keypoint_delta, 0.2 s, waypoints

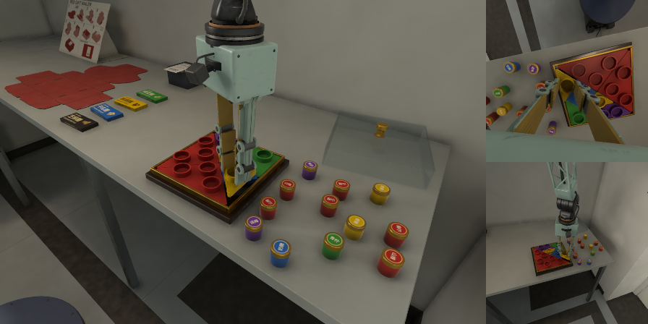R -11 328 456, 0 100 0, -55 0 83, 41. Base. Camera 1236, 1 57 82, 100 -1 0

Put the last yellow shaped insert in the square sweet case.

R500516500496501503504501495 B500500500
